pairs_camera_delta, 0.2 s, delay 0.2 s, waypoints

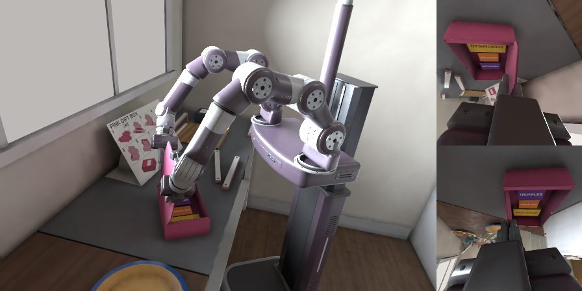R -211 85 1086, -2 99 -16, 91 9 41, 7. L -156 168 919, -36 48 80, -93 -12 -35, 7. Base. Camera 1529, 7 -90 -44

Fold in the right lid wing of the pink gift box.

R: position x=+0 y=+0 z=+0 rotation rx=-0.2 ry=+0.3 rz=+0.3 grip=-7 | L: position x=+0 y=+0 z=+2 rotation rx=+0.0 ry=+0.0 rz=+0.4 grip=+19 | base forward=+0 left=+0 turn_left=+0.0
